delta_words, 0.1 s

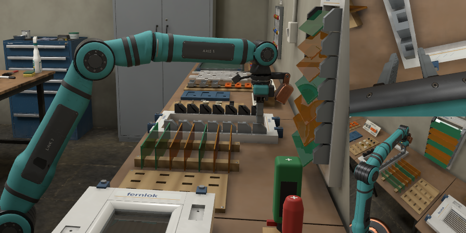R 289 398 1459, 0 100 0, 14 0 99, 38. Base. Camera 483, 0 26 97, 100 1 0

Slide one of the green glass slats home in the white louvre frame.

R left 15 up 24 near 10 ccw 5 B500500500
